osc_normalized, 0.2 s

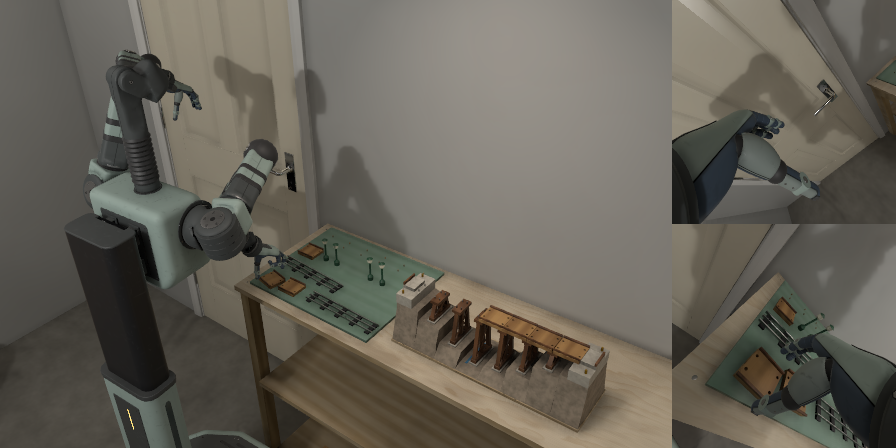R 376 -49 906, 1 0 -100, 97 -26 0, 72, tips 13 -3 105, 20 81 106, 5 82 105, -8 34 55. L 482 329 1309, 0 0 -100, -100 0 0, 81, tips 13 10 103, 18 -89 104, 3 -89 105, -11 -90 102. Base. Camera -821 -1270 2092, 67 53 -52, 59 -80 -6

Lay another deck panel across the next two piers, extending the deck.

[0.008, -0.005, -0.004, -0.001, 0.001, -0.007, -0.80, 0.000, 0.000, 0.000, 0.000, 0.000, 0.000, 0.000, 0.000, 0.000, 0.000, 0.000, 0.000, 0.000, -0.002, 0.001, 0.000, 0.000, 0.000, -1.00, 0.000, 0.000, 0.000, 0.000, 0.000, 0.000, 0.000, 0.000, 0.000, 0.000, 0.000, 0.000, 0.000, 0.000, 0.000]
